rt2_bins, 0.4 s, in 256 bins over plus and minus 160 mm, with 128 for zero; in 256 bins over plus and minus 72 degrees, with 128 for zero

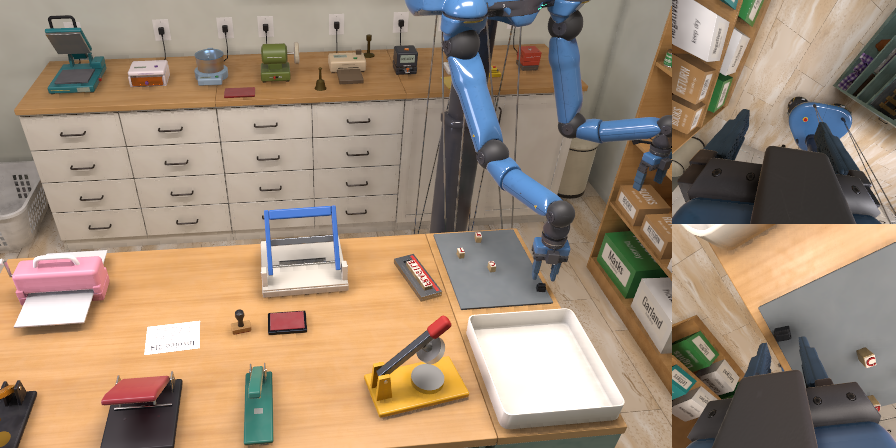R 639 -240 65, 0 -1 -100, -56 -83 0, 42. L 451 395 101, 0 0 -100, 0 -100 0, 94. Base. Camera 1580 -1398 1266, -72 36 -60, 44 90 0

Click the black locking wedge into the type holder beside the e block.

0 128 128 110 128 128 128 141 128 128 128 128 128 128 0 128 128 128
